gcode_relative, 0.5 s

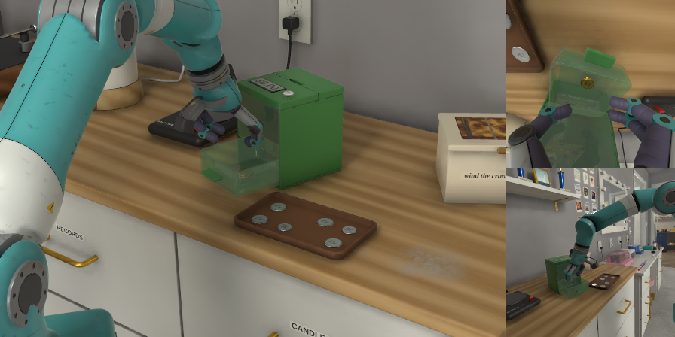R 385 510 71, 29 26 -92, -69 72 -2, 44, tips 0 -30 109, 10 28 109, -10 28 109. Camera 173 -649 574, 18 89 -42, 98 -21 -2

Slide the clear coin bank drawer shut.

G91 G1 X-44.7 Y-22.5 Z-35.0 A1.6 B-7.6 C-11.6 S46.1
M100 (thumb) 0.0 -0.2 -1.1
